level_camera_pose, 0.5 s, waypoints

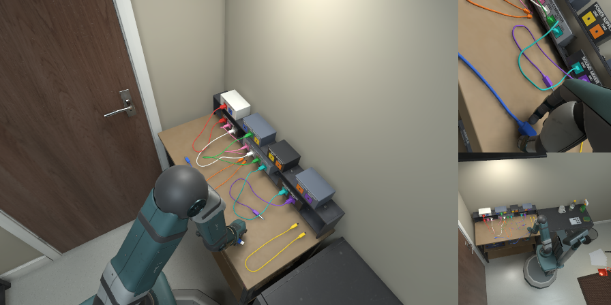R 60 962 380, 14 99 -10, 58 0 81, 11, tips 15 29 124, 15 66 126, 6 44 74. Base. Camera 977, 2 76 65, 100 -3 0
R515740345514599490558500581011t500500500i500500500m500500500 B500500500

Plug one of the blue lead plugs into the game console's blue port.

R515741345514599490558500582000t500507500i501489499m500501500
